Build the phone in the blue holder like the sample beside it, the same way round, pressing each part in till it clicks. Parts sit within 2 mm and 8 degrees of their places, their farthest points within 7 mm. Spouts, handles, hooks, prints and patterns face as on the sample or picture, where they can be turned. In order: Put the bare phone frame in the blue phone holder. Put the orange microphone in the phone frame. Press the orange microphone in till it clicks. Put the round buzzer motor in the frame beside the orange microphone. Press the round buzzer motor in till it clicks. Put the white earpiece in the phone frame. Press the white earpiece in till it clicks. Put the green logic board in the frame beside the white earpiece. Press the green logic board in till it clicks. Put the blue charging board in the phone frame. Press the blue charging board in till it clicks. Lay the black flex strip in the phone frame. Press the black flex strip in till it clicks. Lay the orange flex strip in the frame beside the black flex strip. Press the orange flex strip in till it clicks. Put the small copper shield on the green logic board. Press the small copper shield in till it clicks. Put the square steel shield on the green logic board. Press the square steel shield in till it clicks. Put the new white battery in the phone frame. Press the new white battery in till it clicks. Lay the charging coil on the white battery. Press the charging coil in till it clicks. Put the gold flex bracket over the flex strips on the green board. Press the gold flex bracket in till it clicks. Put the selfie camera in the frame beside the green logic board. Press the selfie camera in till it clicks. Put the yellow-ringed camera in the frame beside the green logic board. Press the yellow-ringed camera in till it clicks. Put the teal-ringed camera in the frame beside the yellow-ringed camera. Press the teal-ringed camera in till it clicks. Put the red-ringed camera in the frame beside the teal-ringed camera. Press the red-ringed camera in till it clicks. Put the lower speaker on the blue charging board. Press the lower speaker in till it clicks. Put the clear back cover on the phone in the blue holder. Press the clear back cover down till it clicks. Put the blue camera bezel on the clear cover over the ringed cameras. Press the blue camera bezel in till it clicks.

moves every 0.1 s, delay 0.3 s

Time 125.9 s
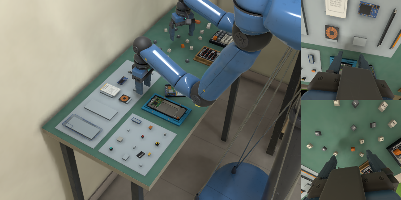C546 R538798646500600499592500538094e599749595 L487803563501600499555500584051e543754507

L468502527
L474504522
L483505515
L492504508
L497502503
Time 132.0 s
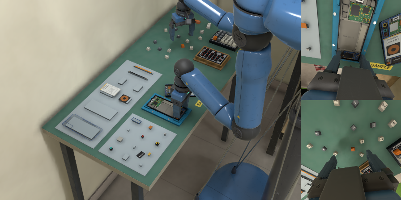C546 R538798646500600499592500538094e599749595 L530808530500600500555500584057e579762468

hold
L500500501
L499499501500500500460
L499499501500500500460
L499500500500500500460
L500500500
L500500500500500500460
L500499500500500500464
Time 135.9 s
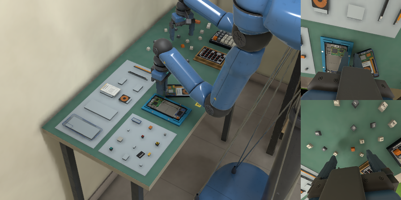C546 R538797646500600499592500538094e599749595 L507803560500600499554500584019e555760498

L471499539
L471499538
L475501533
L480504526501500500500
L487505516
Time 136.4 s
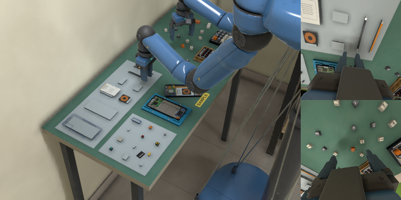C546 R538798646500600499592500538094e599749595 L493803579500600499555501584027e543751514

L492504508
L497503503
hold
L501500500
hold
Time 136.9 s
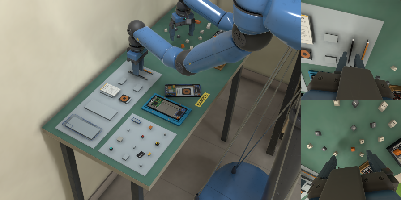C546 R538798646500600499592500538094e599749595 L485805590500600500555500584027e533740527

hold
hold
L499504500500500500493
L498507499
L499508499
L500509500
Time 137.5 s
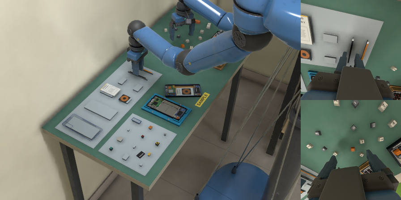C546 R538798646500600499592500538094e599749595 L485806590500600500555500584027e533740527

L500506500
L500503500
hold
hold
L500499500500501500481
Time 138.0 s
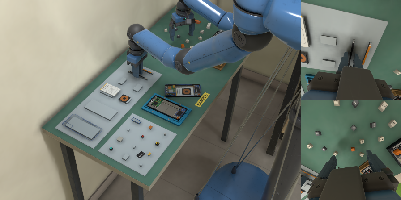C546 R538798646500600499592500538094e599749595 L484810590500600500555500584020e533739528

hold
hold
hold
hold
hold
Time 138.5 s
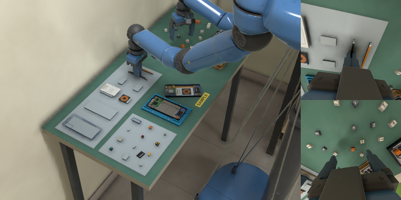C546 R538798646500600499592500538094e599749595 L484810590500600500555500583005e533739528

L500497500501500500500
L501494500502500499500
L504490496503500498500
L508486490503500498500
L514487482502500499500
L519490475502500498500
L524495468502499498500
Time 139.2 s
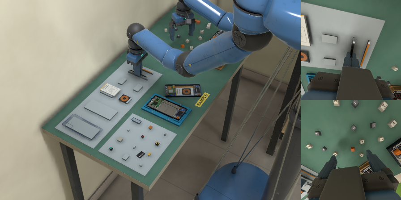C546 R538798646500600499592500538094e599749595 L485807589502600503555496583005e533741526

L528499465502499498500
L530501463502500498500
L529501463502500498500
L529500463502500498500
L529500463502500498500
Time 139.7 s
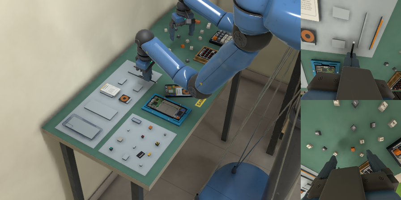C546 R538798646500600499592500538094e599749595 L497803573505600508554491583005e544754510

L529501464502500498500
L528501465502500498500
L524504469
L520507475
L514508483
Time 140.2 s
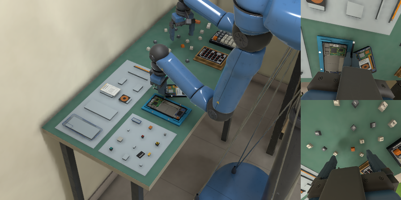C546 R538798646500600499592500538094e599749595 L513803552508599513554485583005e560762490

L507508491
L503507497
L501506499
L500504500
hold
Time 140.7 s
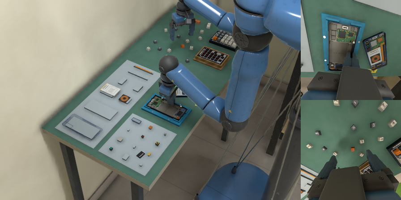C546 R538797646500600499592500538094e599749595 L521807542509599513554484583005e571763478

hold
hold
hold
L500500500500500500510
L500500500500500500507
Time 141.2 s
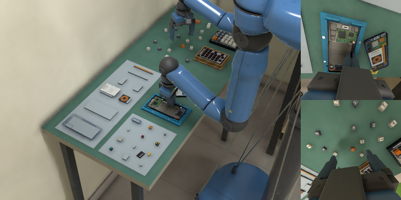C546 R538798646500600499592500538094e599749595 L521808542509599513554484583005e571763478

hold
hold
hold
hold
hold
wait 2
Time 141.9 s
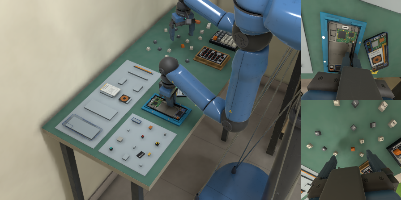C546 R538798646500600499592500538094e599749595 L521808542509599513554484583012e571763478

hold
hold
hold
hold
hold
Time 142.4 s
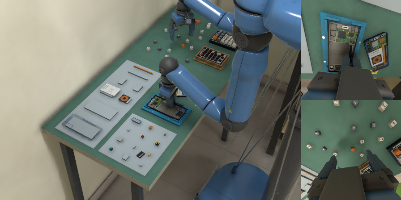C546 R538798646500600499592500538094e599749595 L521808542509599513554484583012e571763478

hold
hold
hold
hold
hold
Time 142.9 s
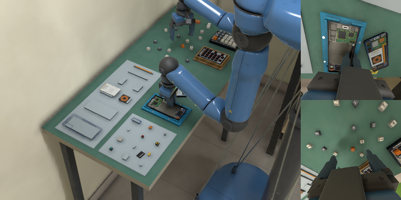C546 R538798646500600499592500538094e599749595 L521808542509599513554484583012e571763478

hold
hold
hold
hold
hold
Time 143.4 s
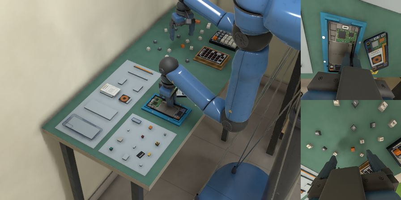C546 R538798646500600499592500538094e599749595 L521808542509599513554484583012e571763478

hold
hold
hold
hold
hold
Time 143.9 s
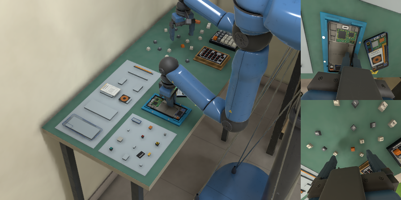C546 R538798646500600499592500538094e599749595 L521808542509599513554484583012e571763478

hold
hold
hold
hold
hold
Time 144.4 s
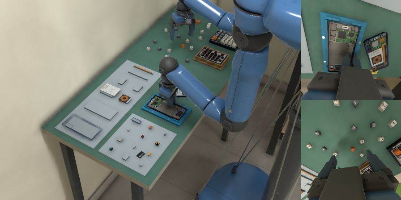C546 R538798646500600499592500538094e599749595 L521808542509599513554484583012e571763478

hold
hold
L500498500499500501500
L502497500497500503500
L504497501494500504500
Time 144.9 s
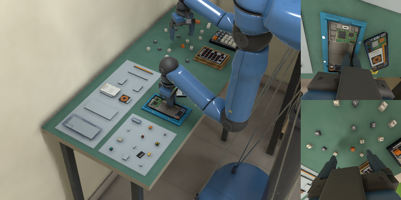C546 R538798646500600499592500538094e599749595 L521808542509599513554484583012e571763478

L506498501491500505500
L506500501493500504500
L504501501496500503500
L501502500
L500503500499500500500
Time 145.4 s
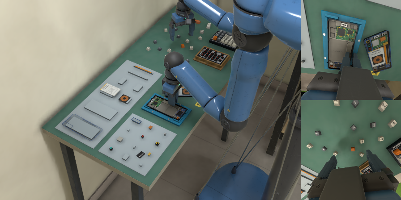C546 R538798646500600499592500538094e599749595 L523807542502600503555497584012e571763479

hold
hold
hold
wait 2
L500501499
L500502499500500500497
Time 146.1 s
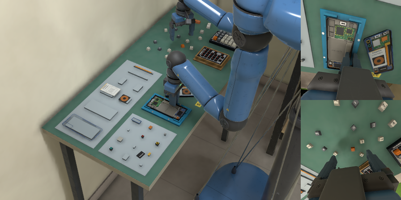C546 R538798646500600499592500538094e599749595 L523808542500600500555500584012e570763479

hold
hold
hold
L500500500500500500497
hold
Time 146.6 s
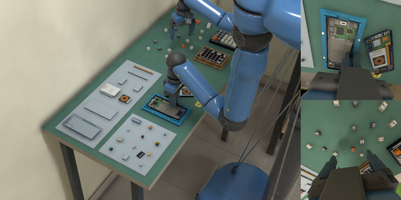C546 R538797646500600499592500538094e599749595 L523809542500600500555500584009e570763479

L500500500500500500497
hold
hold
hold
L500500500501500499508
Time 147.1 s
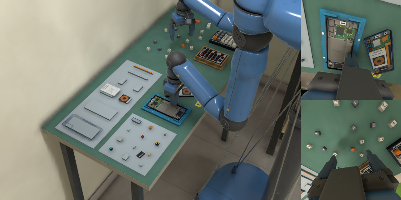C546 R538798646500600499592500538094e599749595 L523809542500600500555500584002e570763479

L500500500502500499500
L500500500503500498500
L500500500504500498500
L500500500504500498500
L500500500504500498500
L500500499503500498500
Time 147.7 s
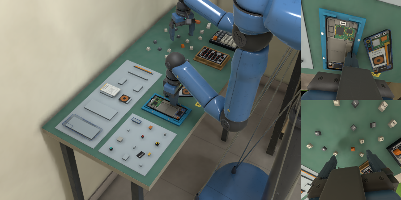C546 R538798646500600499592500538094e599749595 L523809542502600503555496584002e571763478

L500500499503500498500
hold
L500500500501500499500
hold
L500501500
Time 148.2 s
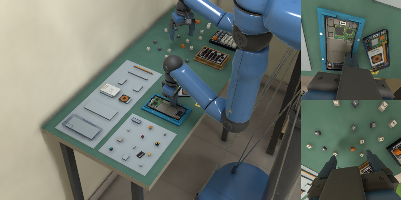C546 R538798646500600499592500538094e599749595 L523808542506599510554488583002e572763477

hold
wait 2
L500500500502500499500
L500500500503500498500
L500500500503500498500
L500500499504500498500
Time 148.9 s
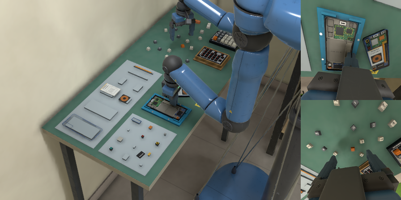C546 R538797646500600499592500538094e599749595 L523808542507599510554488583002e572763477

L500500499504500498500
L500500500503500498500
L500500500503500498500
L500500500503500498500
L500500500502500499490
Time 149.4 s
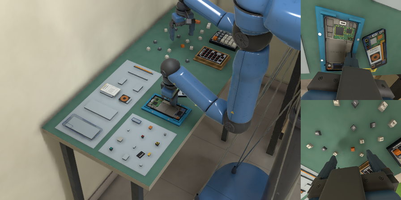C546 R538798646500600499592500538094e599749595 L523808542511598517554480582002e573763476

hold
hold
hold
hold
hold
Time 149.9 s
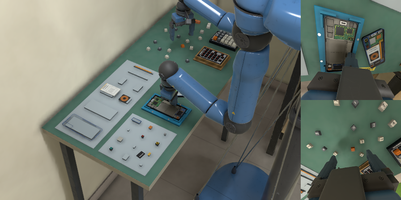C546 R538798646500600499592500538094e599749595 L523808542514597521553475581000e573763476

hold
L500499499
L500498499
L500498500
L500497500
L499496499
L499497499
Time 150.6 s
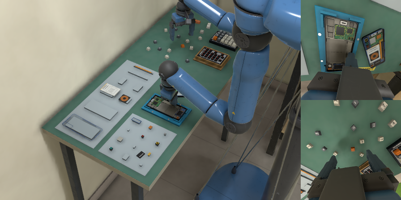C546 R538798646500600499592500538094e599749595 L523808542514597521553475581000e574763476

L500497499
hold
L500499500
hold
hold
